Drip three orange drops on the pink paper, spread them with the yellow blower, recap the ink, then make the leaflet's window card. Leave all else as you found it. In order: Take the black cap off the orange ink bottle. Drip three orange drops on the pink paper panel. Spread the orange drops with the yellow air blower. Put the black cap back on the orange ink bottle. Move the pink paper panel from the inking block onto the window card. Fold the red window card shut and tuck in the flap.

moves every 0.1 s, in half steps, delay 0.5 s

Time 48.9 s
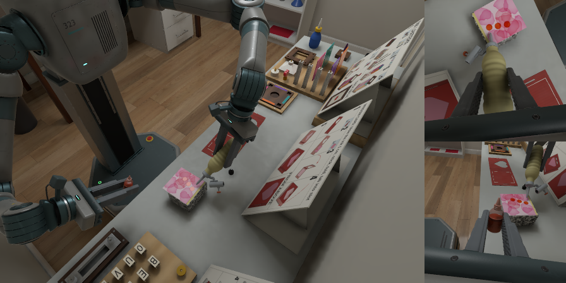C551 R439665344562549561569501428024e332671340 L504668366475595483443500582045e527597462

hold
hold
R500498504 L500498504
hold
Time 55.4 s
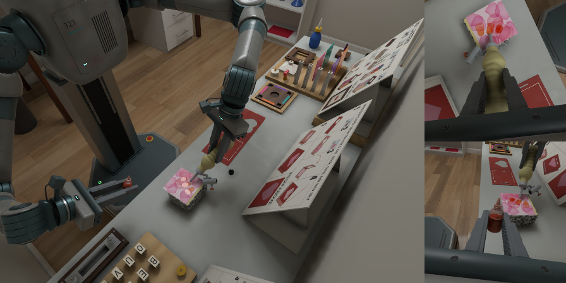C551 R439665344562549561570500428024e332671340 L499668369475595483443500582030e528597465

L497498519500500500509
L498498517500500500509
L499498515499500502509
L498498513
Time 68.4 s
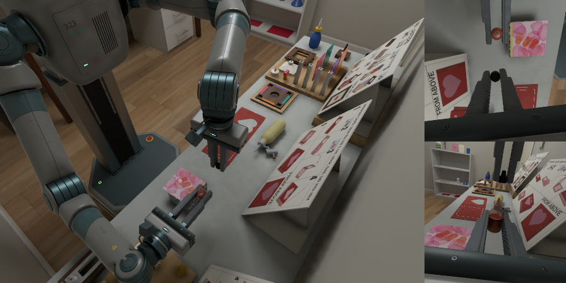C551 R494665339559510580581500441023e390668341 L501650347500600501413499549018e506579432

hold
L499504502
L499512502
L501518503
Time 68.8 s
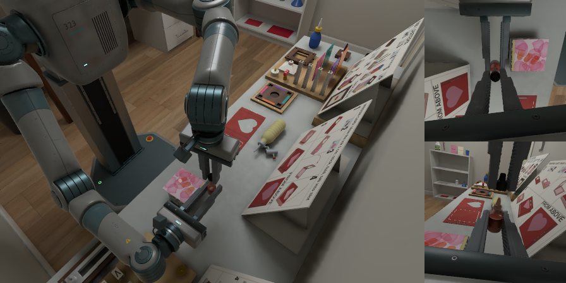C551 R500666343559509580580499440023e394669343 L497651339500600500411500547018e499581425

L500522504
L500524504
L498524504
L498520504
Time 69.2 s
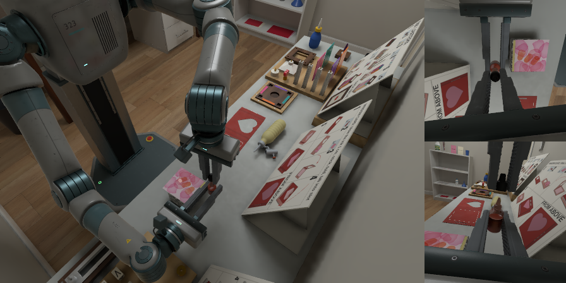C551 R500666343559509580580499440023e394669343 L497651339500600500411500546018e500581425

L499514502498508499500
L498508504500544500500e496508498
L498504504499588502500e497508496
L499500506500618500500
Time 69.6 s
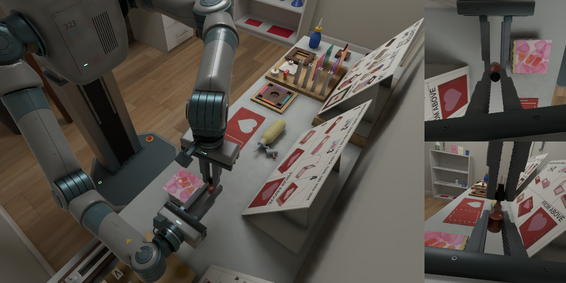C551 R500666343559509580580499440023e394669343 L497656339500600500411500546018e500583425

L497500505500632500500
L499498506500636500500e497506496
L497498505502636501500
L497496505502636501500
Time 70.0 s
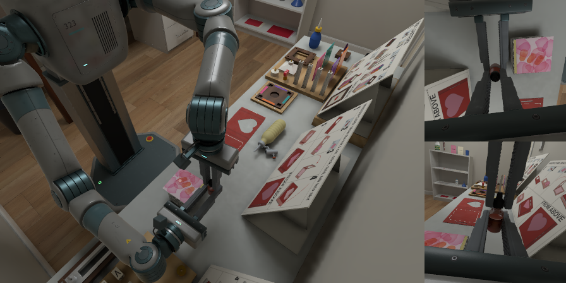C551 R500666343559509580580499440023e394669343 L497658339500600500418500558018e500585425

L497496505500636500500
L499498506500638500500e499512497
L499498506502638501500
L501498507502638501500e494504495
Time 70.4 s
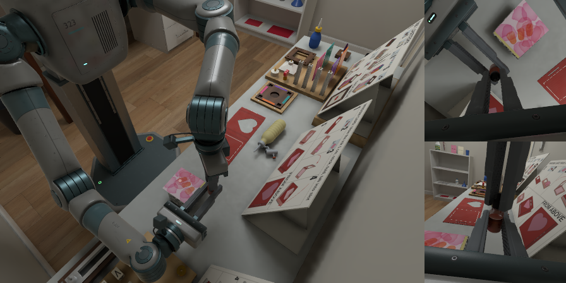C551 R500666344559509580580499441023e394668343 L497659340500600500480500598018e501586425

L500498504502638501500
L500498504500638500500
L500496504500636500500
L502498505500636500500e496506496
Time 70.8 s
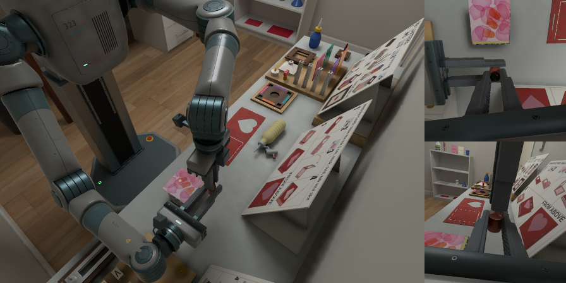C551 R500666344559509580580499441023e394669343 L497659340500600499556500583018e501587426

L502498505500636500500
L502498505500638500500
L503500504501638498500e493504496
Re508496502 L503500504501638498500
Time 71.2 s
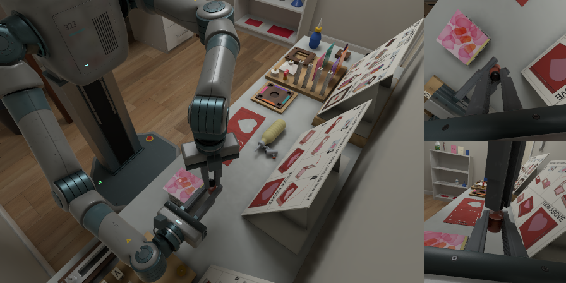C551 R500666344559509580580499441023e394669343 L497659340500600500599500517018e501588425

L501498503501636498500
L501496503500636500500
L501498503500636500500
L501500503500638500500
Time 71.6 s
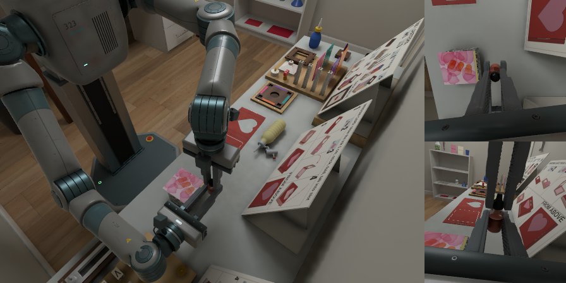C551 R500666344559509580580499441023e394669343 L497659340500600500581500441018e501588426

L501498503500638500500e494508495
Re505496498 L501498503500638500500
L501498503500636500500e493500496
L499500502498636499500
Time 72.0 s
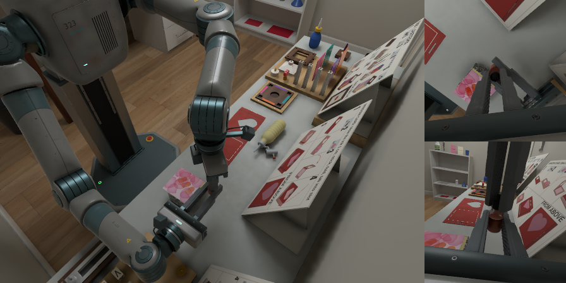C551 R500666344559509580580499440023e394669344 L497659340500600500515500401018e501588425

L499496502498630499500
L499496502500594500500
L500496504500550500500
L501498503
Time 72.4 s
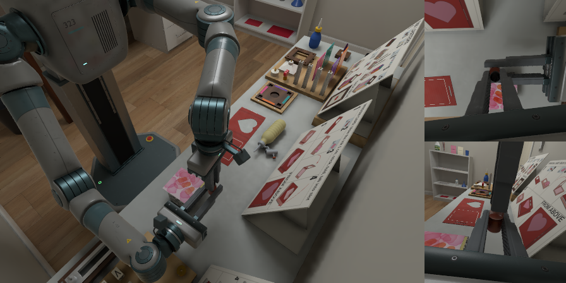C551 R500666343559509580580499440023e394668344 L497659339500600500439500421018e501590425

hold
hold
hold
L499498502498500499515
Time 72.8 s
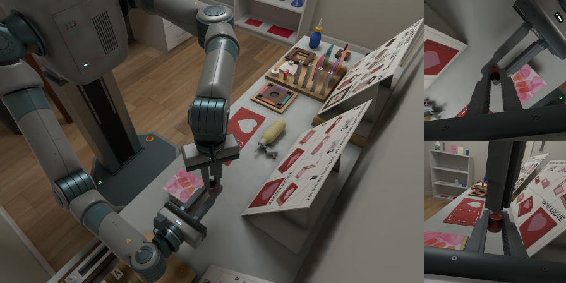C551 R500666343559509580580499440023e394669344 L497659339500600500403500476018e500590425

hold
R498498504500500500500 L498496504
hold
L500496504500476500500
L500498504500434500500e495498493
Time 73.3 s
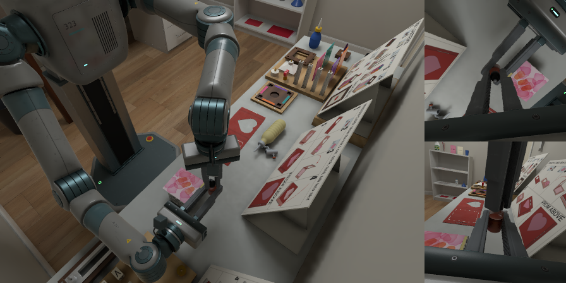C551 R500666343560509580580500440023e394669344 L497659339500600500402500480018e500590425

Re506494496 L500498504500396500500
L500498504500374500500e494494495
Re506502496 L500500504500368500500
L500496504500366500500
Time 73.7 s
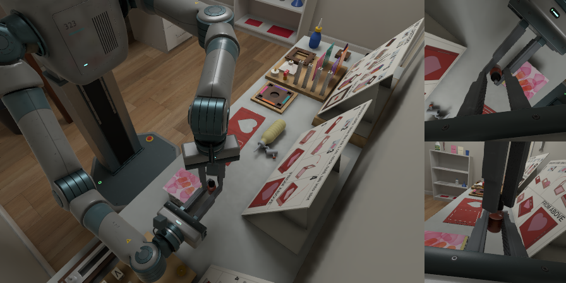C551 R500666343559509580580499440023e394669344 L497659339500600500402500480033e501590425

L498496504500364500500
L497500505500364500500
L499500506500364500500
L498498504500364500500
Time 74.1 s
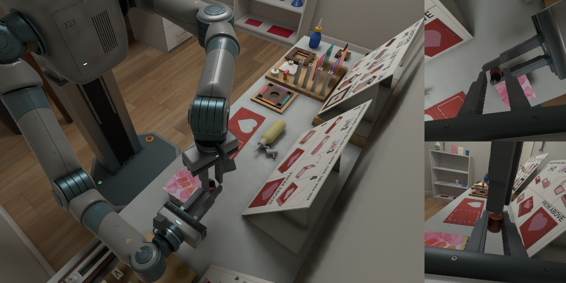C551 R500666344559509580580500440023e394669344 L497659339500600500423500436033e501590425

L500498504500364500500e496502496
Re508494497 L498496504500364500500
L497498505500364500500e496498496
L497498505500364500500
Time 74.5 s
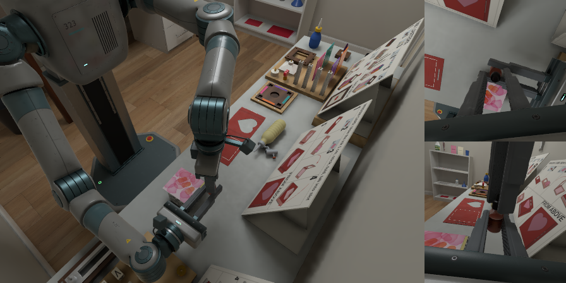C551 R500666344559509580580499440023e394669344 L497659340500600500491500400033e501589425

L498496504500364500500
L498498504500364500500e495500497
L499498502500364500500
L499498502498364499500
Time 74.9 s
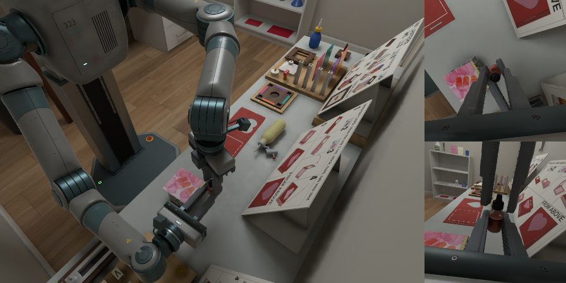C551 R500666343559509580580499440023e394668344 L497659340500600500564500423033e501589425

L499498502500364500500e493496496
L498498504500364500500
L500496504500364500500
L498496504500366500500
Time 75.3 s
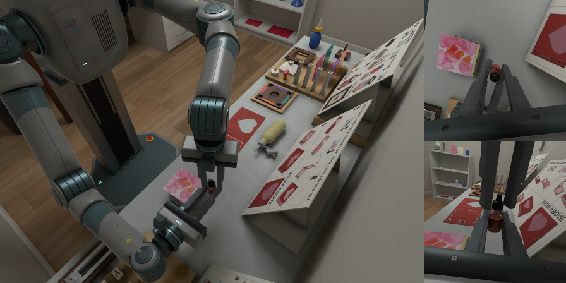C551 R500666343559509580580499440023e394668344 L497659340500600500600500492033e501589425

L501498503498388499500e496498496
L501498503498430499500
hold
hold
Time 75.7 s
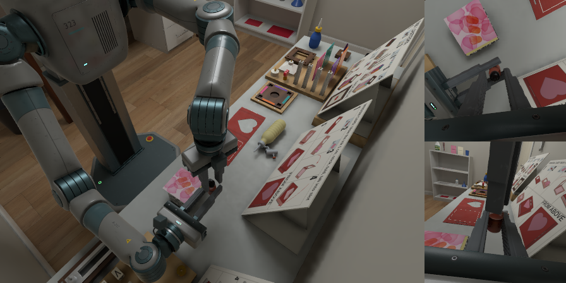C551 R500666343559509580580500440023e394669344 L497659340500600500576500565033e500587425

L498498504499498502500
hold
L498498504500500500495
hold
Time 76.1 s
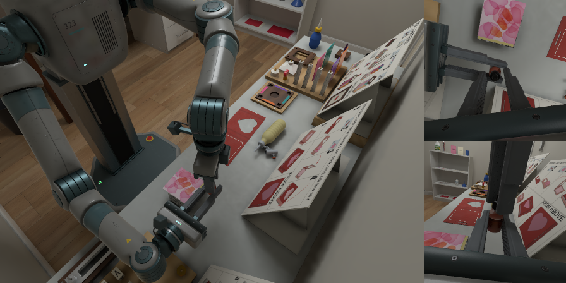C551 R500666343559509580580500440023e394669344 L497659340501600500519500598033e500587425

L498498504500500500495
hold
L500498504500500500495
hold
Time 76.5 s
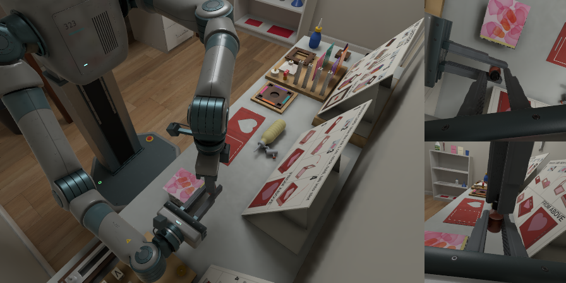C551 R500666343559509580580499440023e394669344 L497659340500600500515500599033e501587425

L500498504500500500495
hold
L500498504500524500495
L501498503500566500504
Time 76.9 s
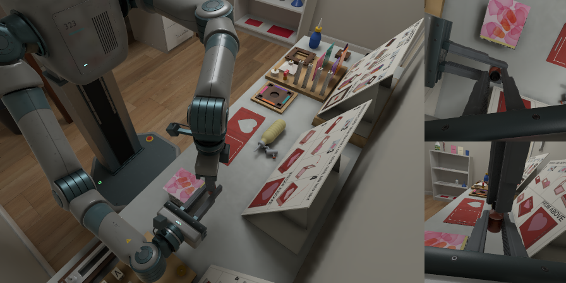C551 R500666343559509580580499440023e394669344 L497659340500600500515500599023e500587425

L500498504500604500500
L500498504500626500500e496504496
L500498504500634500500
L500496504500636500500
L498498504500636500500
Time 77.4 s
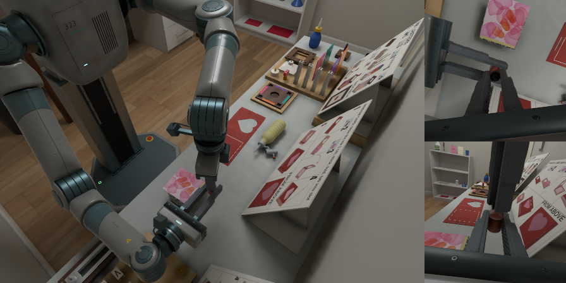C551 R500666344559509580580499440023e394669344 L497659340500600500518500598019e500587425

L498498504500636500500e494504495
L500498504500636500500
L500496504500636500500
R499496502 L500496504500636500500
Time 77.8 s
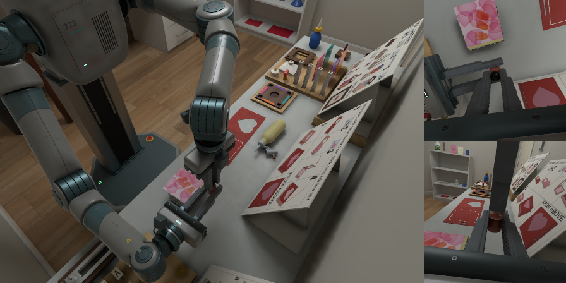C551 R500666344559509580580500440023e394669344 L497659340500600500574500567019e501587425

L500496504500636500500e494504495
L500498504500634500500
L500498504500634500500
L498496504498636499500
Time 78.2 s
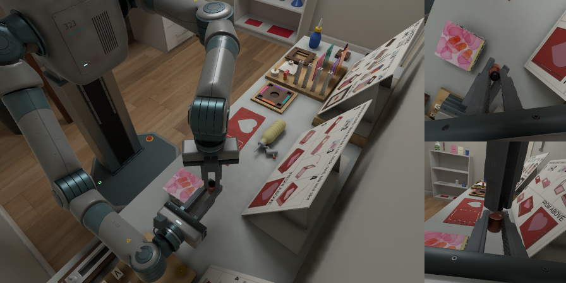C551 R500666344559509580580500440023e394669344 L497659340500600500600500494019e501588425

L498498504498636499500e497502496
L498498504500638500500
L498498504500638500500
L496498503500638500500
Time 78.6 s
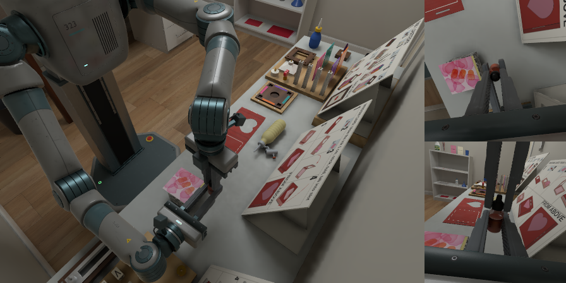C551 R500666344559509580580500440023e394670344 L497659340500600500566500425019e501589425

L498498504500638500504e496506496
L500498504500636500500
L500498504500636500500
L498500504500614500500
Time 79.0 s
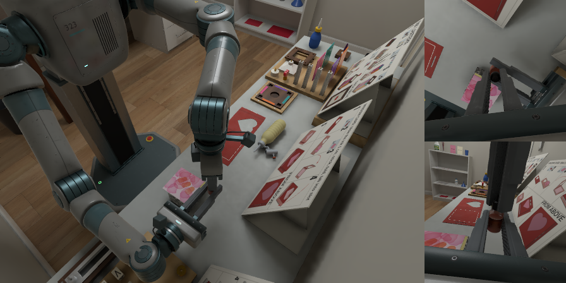C551 R500666344560509580580499440023e394670344 L497659340500600500494500400019e501589425

L500498504500572500500
hold
hold
hold
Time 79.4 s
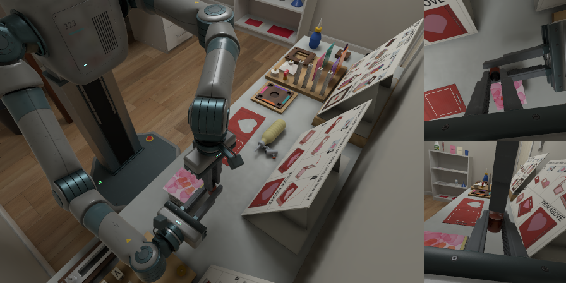C551 R500666343560509580580500440023e394668344 L497659339500600500424500434019e501590425

R498496504500498500500
R498498504500498500523
hold
hold
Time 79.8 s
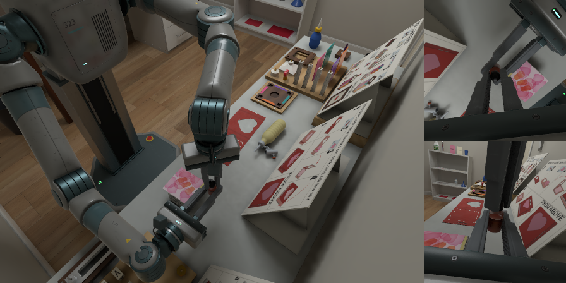C551 R500666343560509580580500440023e394668344 L497659340500600500402500479019e501591425

hold
R497496501 L499498502498500499500
R491496491
R481494479
